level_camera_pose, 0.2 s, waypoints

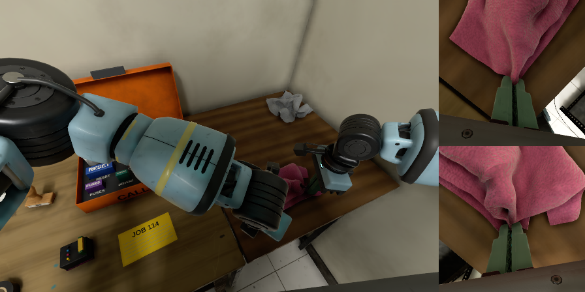R 257 486 270, -8 100 1, 10 0 100, 3. L 94 472 177, 16 96 21, 79 0 -61, 3. Base. Head -6 49. Camera 1307, 0 75 66, 100 0 0
R564621318492600501510500600003 L523618294516596521579500439003 B500500500 E500500

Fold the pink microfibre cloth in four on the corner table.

hold
